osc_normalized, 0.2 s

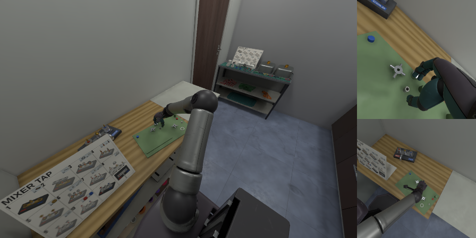R 542 -343 63, 4 0 -100, 100 5 4, 43, tips 15 18 124, 24 76 125, 7 76 125, -10 40 66, -22 39 59. Base. Camera -6 87 756, 46 -56 -68, -77 -64 0

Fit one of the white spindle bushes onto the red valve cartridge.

[0.004, 0.001, -0.001, 0.002, -0.003, 0.011, 0.10, 0.000, 0.000, 0.000, 0.000, 0.000, 0.000, 0.000, 0.000, 0.000, 0.000, 0.000, 0.000, 0.000, 0.000, 0.000, 0.000, 0.000, 0.000]
